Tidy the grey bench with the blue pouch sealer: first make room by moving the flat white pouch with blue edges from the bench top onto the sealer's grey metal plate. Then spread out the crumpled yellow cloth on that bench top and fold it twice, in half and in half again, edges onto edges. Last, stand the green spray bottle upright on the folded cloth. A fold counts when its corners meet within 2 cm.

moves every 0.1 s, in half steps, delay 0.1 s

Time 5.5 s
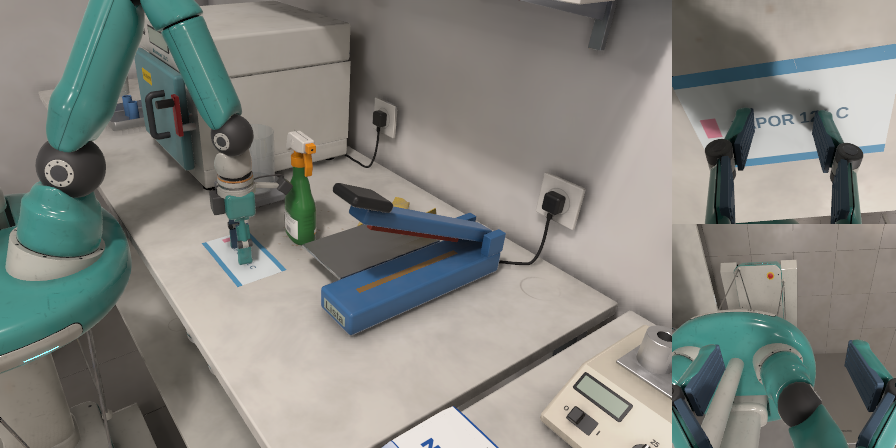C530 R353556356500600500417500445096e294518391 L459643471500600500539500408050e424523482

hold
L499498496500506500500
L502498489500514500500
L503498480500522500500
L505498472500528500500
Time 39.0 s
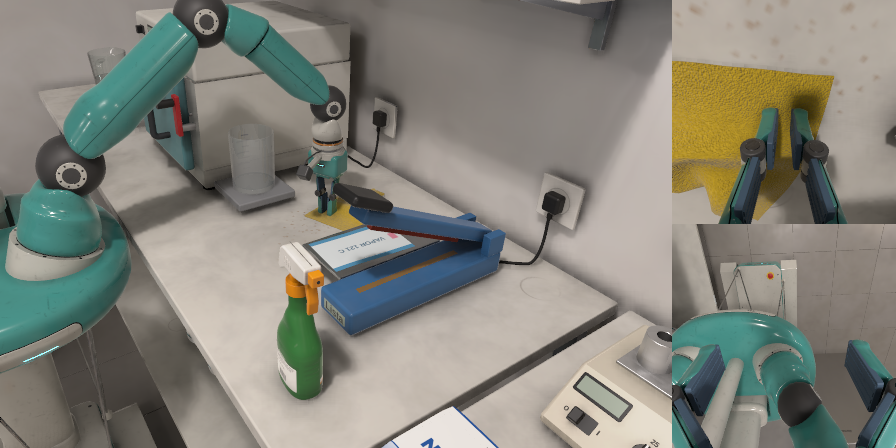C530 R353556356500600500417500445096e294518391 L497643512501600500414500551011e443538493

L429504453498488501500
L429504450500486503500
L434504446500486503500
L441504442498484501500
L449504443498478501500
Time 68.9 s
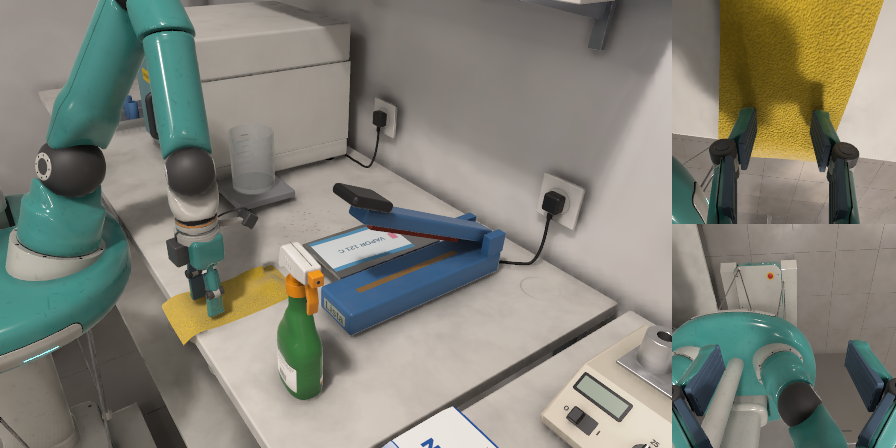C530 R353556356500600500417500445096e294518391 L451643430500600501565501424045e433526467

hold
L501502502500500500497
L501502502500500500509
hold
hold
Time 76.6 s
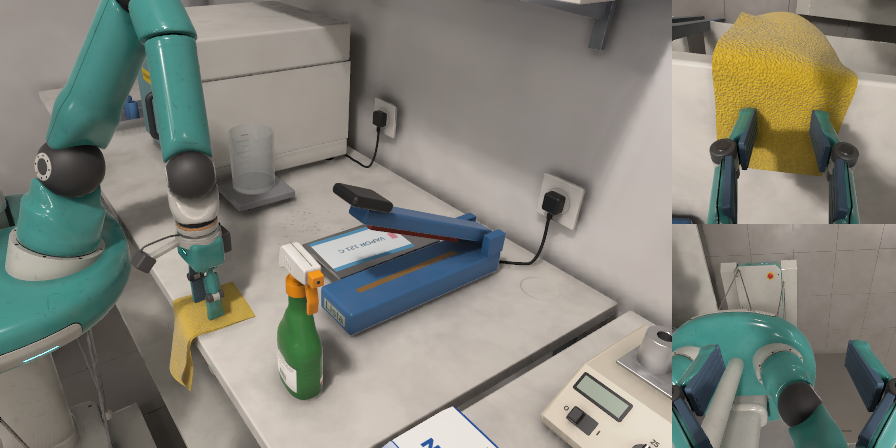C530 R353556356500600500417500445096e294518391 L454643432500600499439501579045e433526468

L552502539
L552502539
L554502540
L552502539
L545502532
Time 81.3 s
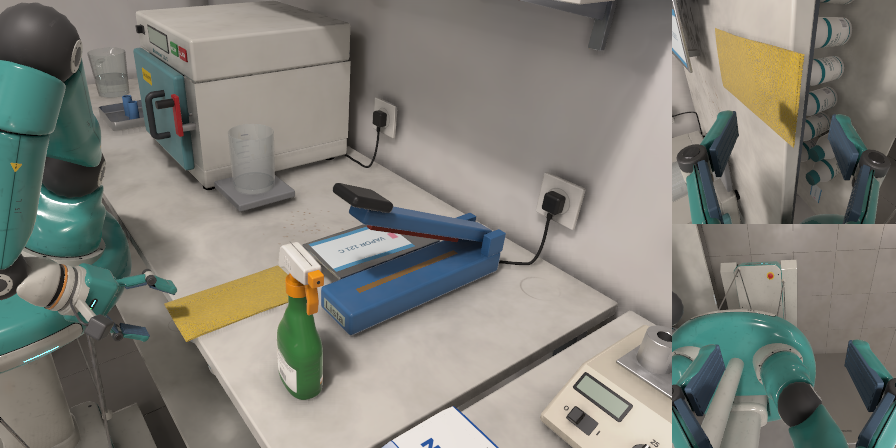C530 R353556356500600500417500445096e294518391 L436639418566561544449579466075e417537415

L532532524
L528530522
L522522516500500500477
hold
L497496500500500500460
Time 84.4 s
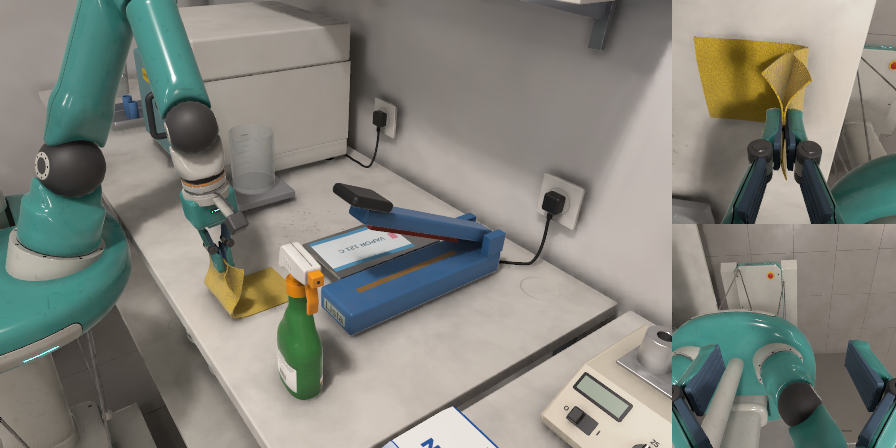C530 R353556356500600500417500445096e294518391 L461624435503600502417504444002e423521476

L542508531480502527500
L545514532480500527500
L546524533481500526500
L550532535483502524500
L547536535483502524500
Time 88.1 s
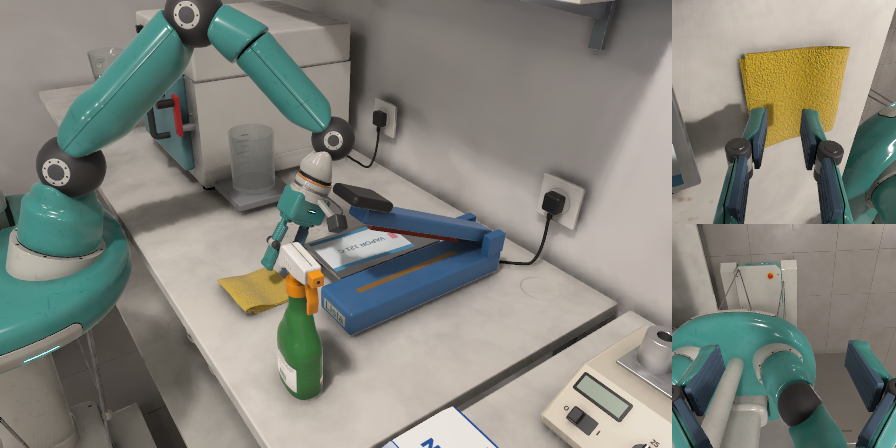C530 R353556356500600500417500445096e294518391 L481632448465591477425458450032e446536476

L504470502519500472509
L499468498519500472500
L496468495520500473513
L494468492519500474500
L493472490515500477508
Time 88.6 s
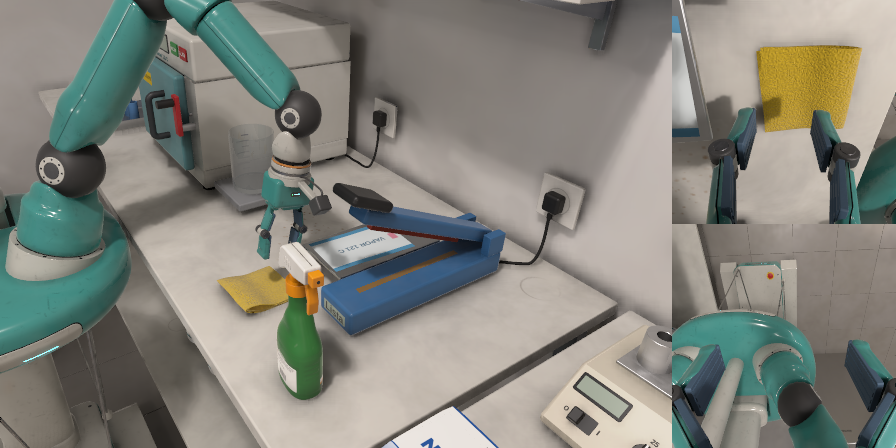C530 R353556356500600500417500445096e294518391 L480624447493600495417491445052e432526476

L494478492512500482500
L496484495509500489500
L499490498505500494500
hold
hold
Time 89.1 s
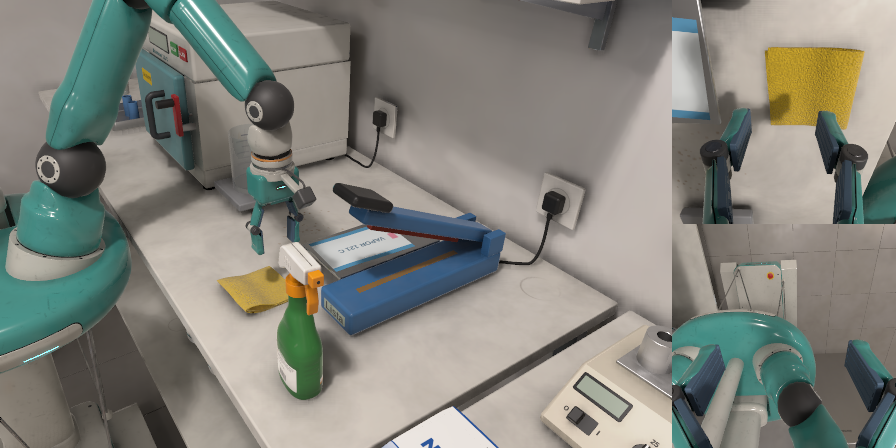C530 R353556356500600500417500445096e294518391 L479621446501600500417501444055e427523476

hold
L501486492
L505470479500502500500
L509450464500504500500
L512436452500504500503
L515424442
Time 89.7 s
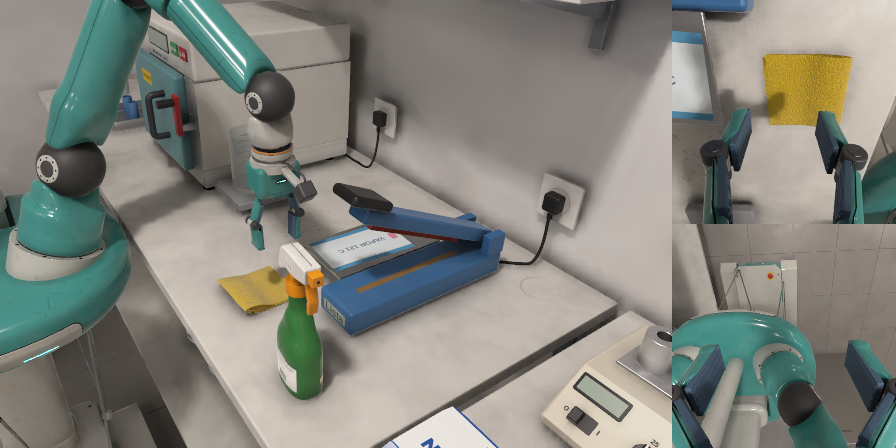C530 R353556356500600500417500445096e294518391 L481614440501600500416501446055e427523475

L516418437500504503500
L516416437
L518416436500504500505
L518420433500504500500
L519426427500504500500
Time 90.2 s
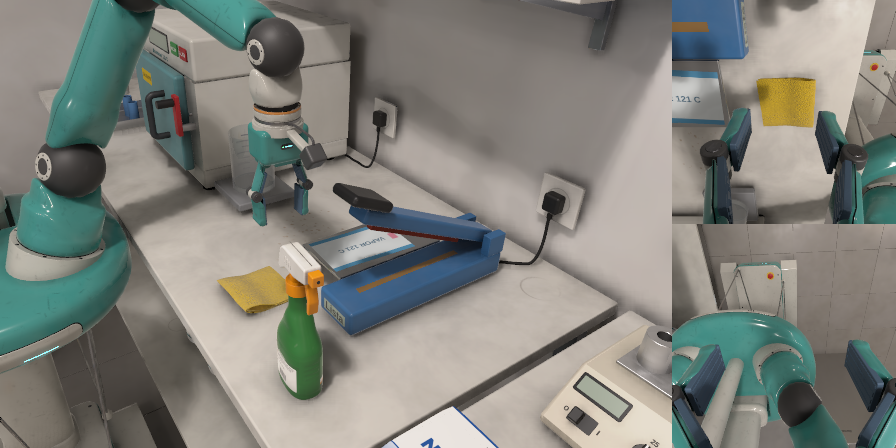C530 R353556356500600500417500445096e294518391 L485589421500600500414500449060e431524467

L522440418500504500500
L523454409500504500500
L523474409500504500500
L523488415500504500500
L519498434
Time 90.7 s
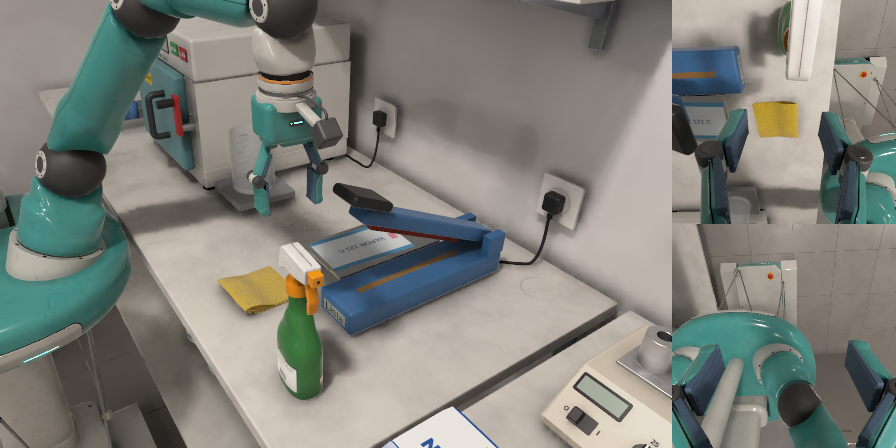C530 R353556356500600500417500445096e294518391 L490579400500600501412500452060e440533446

L513502456497502500500
L505500479
L501498494
hold
hold
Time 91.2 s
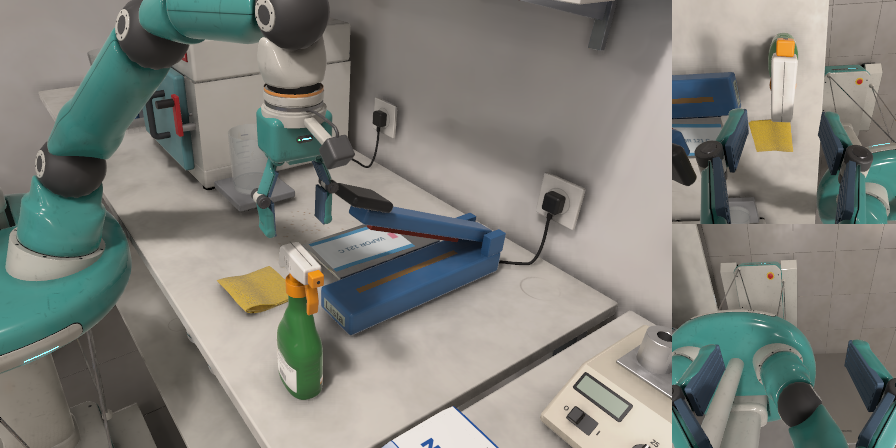C530 R353556356500600500417500445096e294518391 L492579391500600500412500453060e442537441

L501510502
L501524502500500500496
L500540503
L498548501500500500493
L500548500
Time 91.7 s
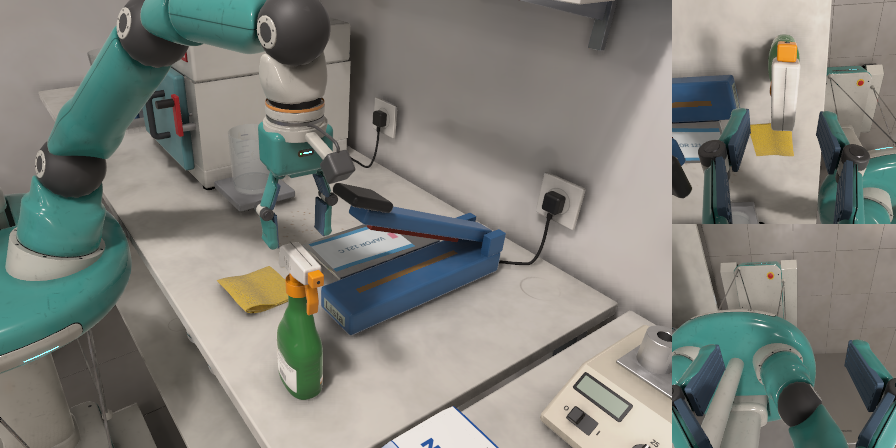C530 R353556356500600500417500445096e294518391 L492586391500600500412500453054e442536443

L500542500
L501536502
L500526503500500500478
L498512501
L498500501500500500467
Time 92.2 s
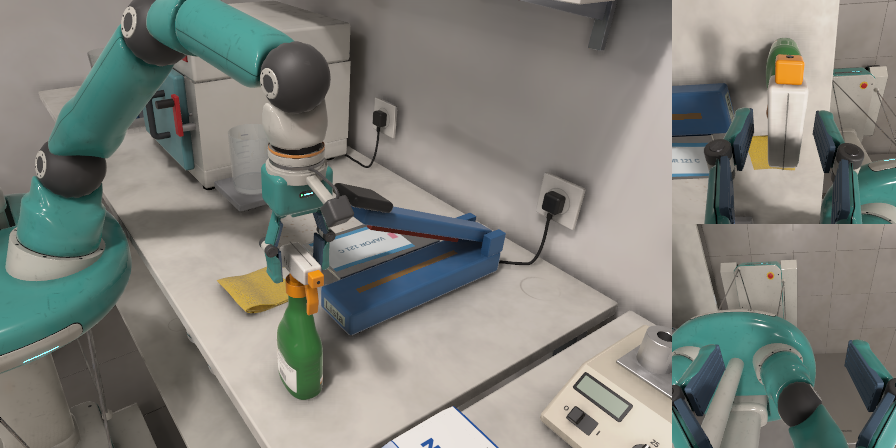C530 R353556356500600500417500445096e294518391 L492597391500600500412500453042e443536444

L500496500
L500498500500500500476
hold
L500496500
hold
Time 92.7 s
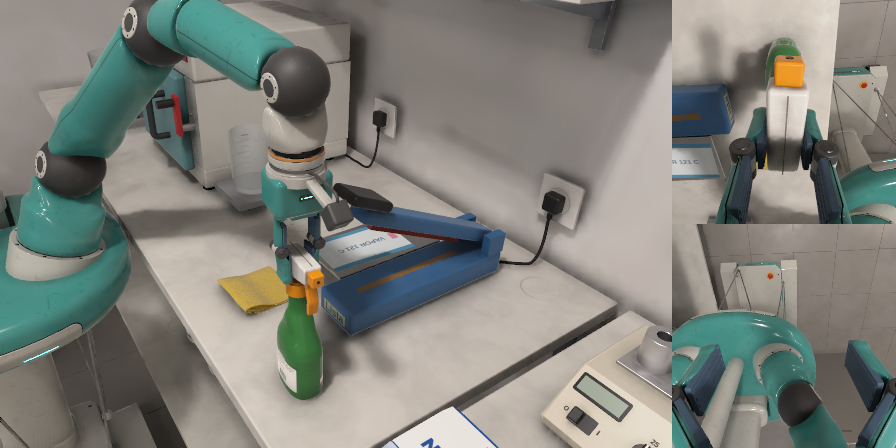C530 R353556356500600500417500445096e294518391 L492597391500600500412500453023e443537444

L500498500
hold
hold
L498482501
L498464504
L492450520499498498500
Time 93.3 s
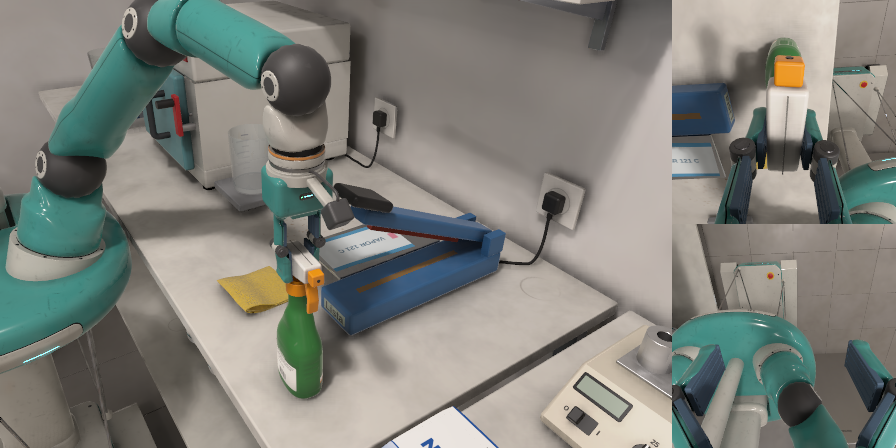C530 R354556356500600500417500445096e294518391 L492594392499600501412500453023e443536443

L484448543499496498500
L475464567499496498500
L471484583500494500500
L470494588501492502500
L470494588501494502500
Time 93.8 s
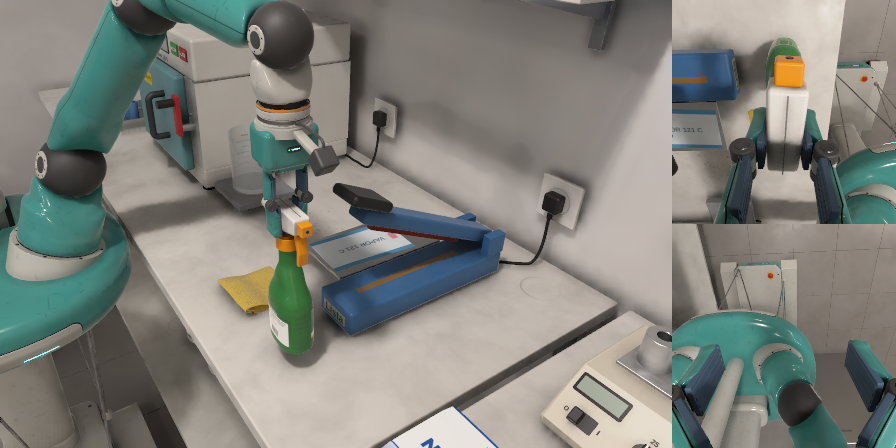C530 R353556356500600500417500445096e294518391 L487588409500600500414500449023e435527459

L469494587500494500500
L469492587500494500500
L470492588501494502500
L469494587503492500500
L471496583502494499500
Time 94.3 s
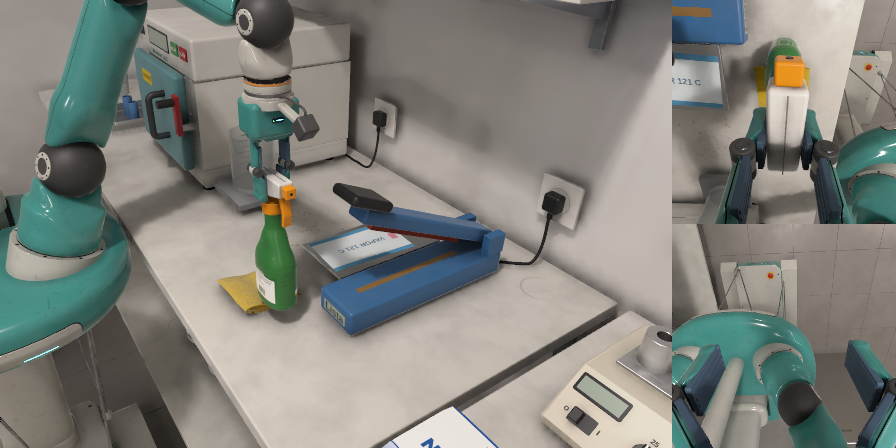C530 R354556356500600500417500445096e294518391 L479588433500600500418500443023e422521476

L474498573500494500500
L482508550
L491516526
L497512507
hold
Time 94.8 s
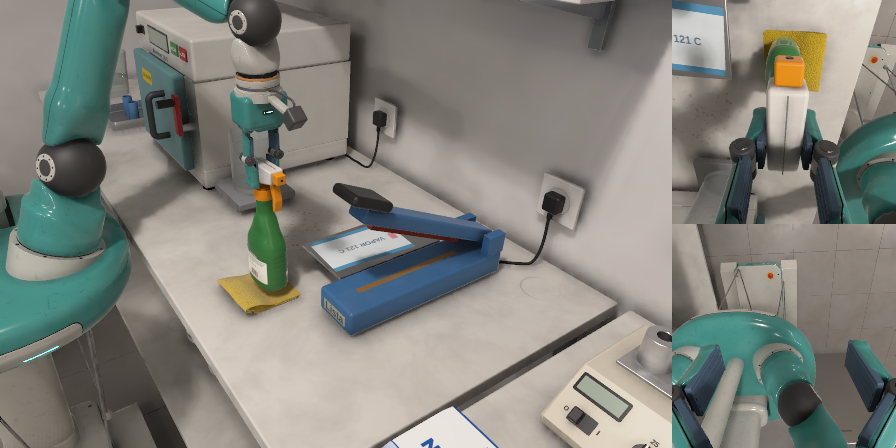C530 R354556356500600500417500445096e294518391 L475592445500600500419500441023e415519482

hold
hold
L500502500
L500510500
L498514501
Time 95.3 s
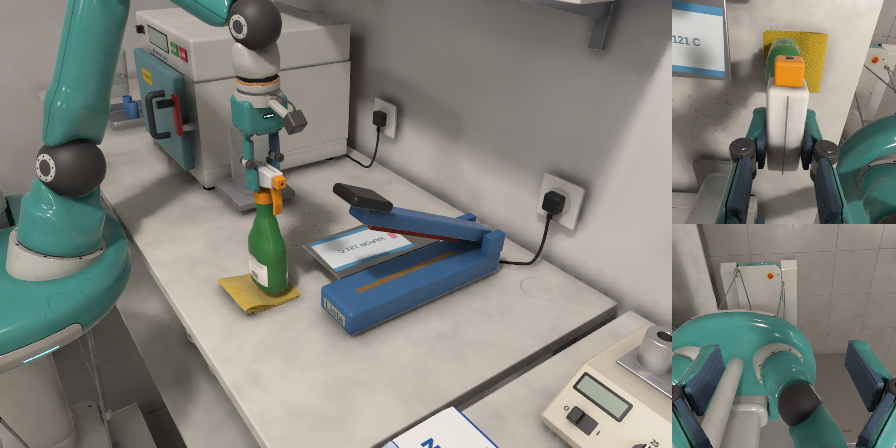C530 R353556356500600500417500445096e294518391 L475594445500600500419500441023e416520481

L498512501
L498506501
hold
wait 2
L500502500500500500510
L500502500500500500524
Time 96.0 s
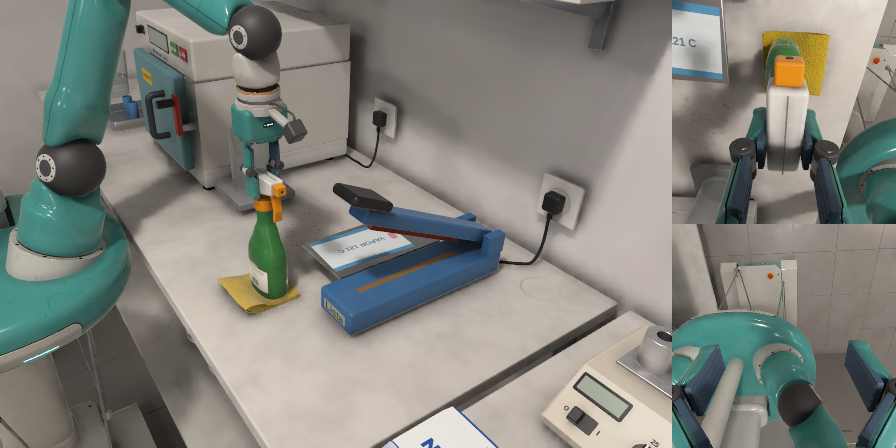C530 R353556356500600500417500445096e294518391 L475596445500600500419500441023e416520481

hold
L500496500500500500526
L498482501
L498468501500500500511
L498450501
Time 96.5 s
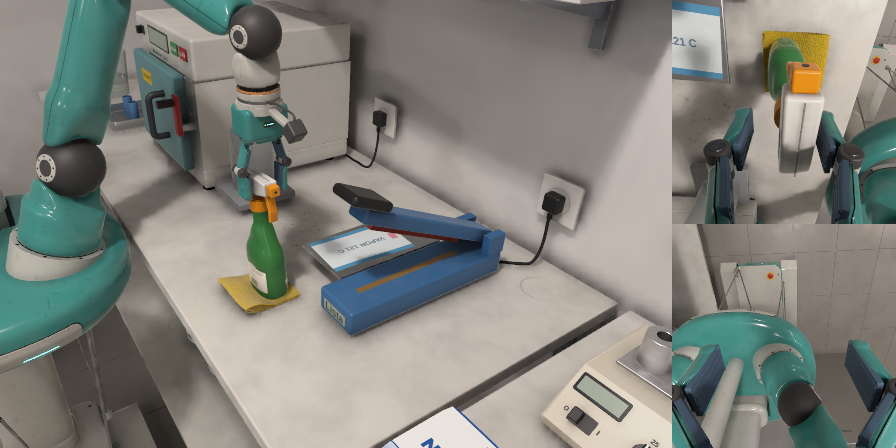C530 R353556356500600500417500445096e294518391 L475594445500600500419500441053e415519482

L497436500500500500509
L478434496
L455440493500500500506
L441452493
L435468492
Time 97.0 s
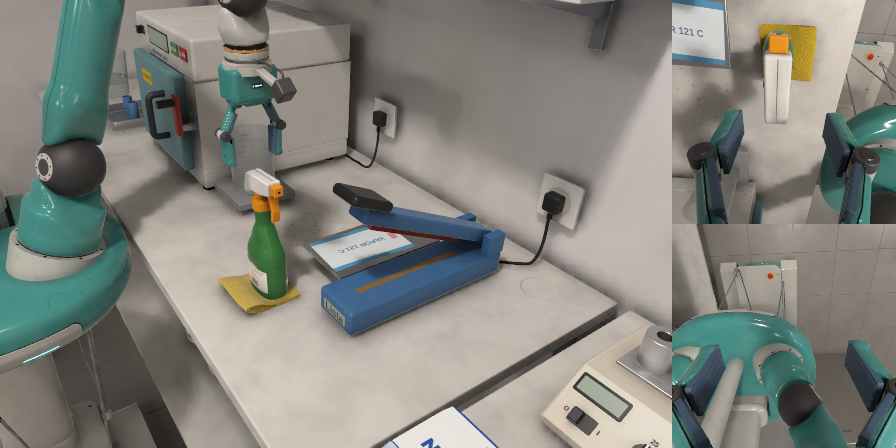C530 R353556356500600500417500445096e294518391 L469578444501600500419501441069e409519486

L448480493
L465488496
L483494497
L494496499
hold
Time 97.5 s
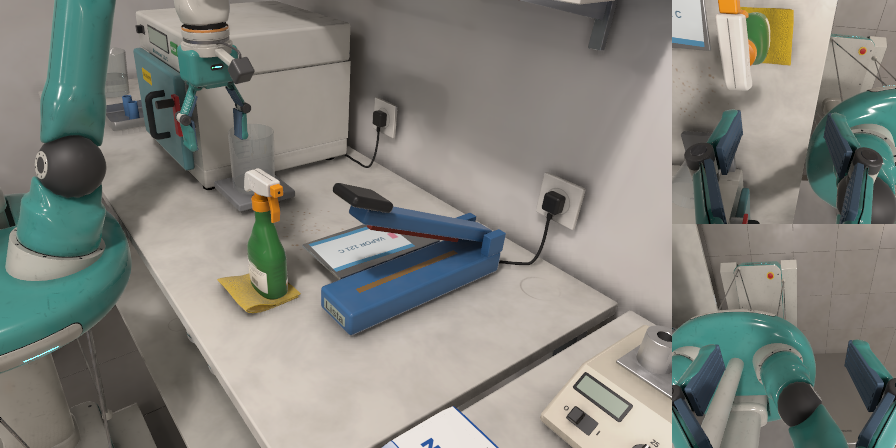C530 R353556356500600500417500445096e294518391 L459575443501600500419500441069e405519491

hold
hold
hold
hold
hold
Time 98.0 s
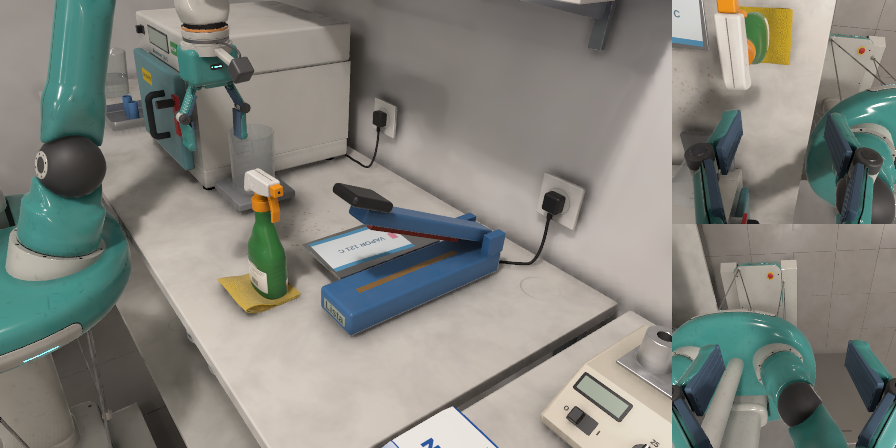C530 R353556356500600500417500445096e294518391 L459575443500600500419500441069e405519491

hold
hold
hold
hold
hold
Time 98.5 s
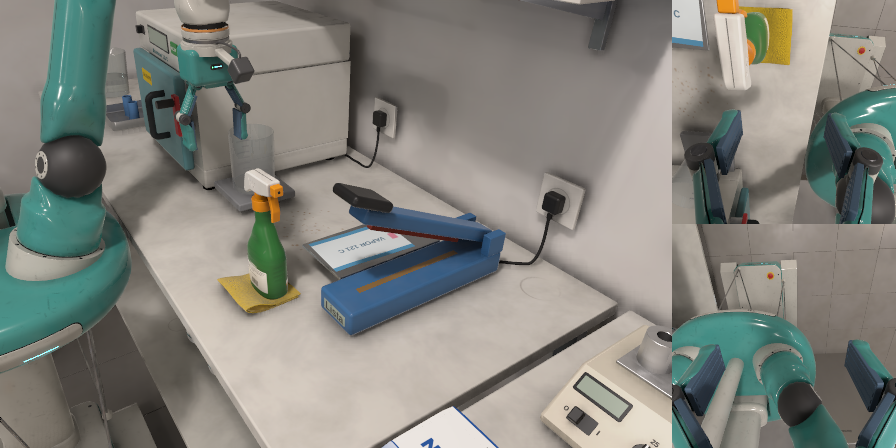C530 R353556356500600500417500445096e294518391 L459575443500600500419500441069e405519491

done
